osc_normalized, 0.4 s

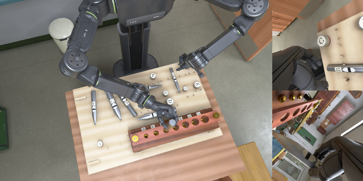R 649 -48 267, 100 0 -1, 0 100 2, 20, tips 12 22 104, 20 54 106, 5 55 105, -8 36 47, -18 35 43. L 342 137 116, -8 -57 -82, 64 -66 39, 34, tips 12 -16 104, 20 -62 106, 5 -63 105, -8 -34 56, -18 -33 50. Base. Camera 753 -219 1133, -32 8 -94, 27 96 -1

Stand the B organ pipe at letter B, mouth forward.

[0.000, -0.002, 0.000, 0.000, 0.000, 0.000, 0.87, 0.006, -0.006, 0.006, -0.006, -0.007, 0.000, 0.000, 0.000, 0.000, 0.000, 0.000, 0.000, 0.000, 0.000, 0.000, -0.011, -0.028, -0.108, 0.217, -0.191, -0.359, 0.16, 0.000, 0.000, 0.000, 0.000, 0.000, 0.000, 0.000, 0.000, 0.000, 0.000, 0.000, 0.000, 0.000, 0.000, 0.000, 0.000, 0.000, 0.000]
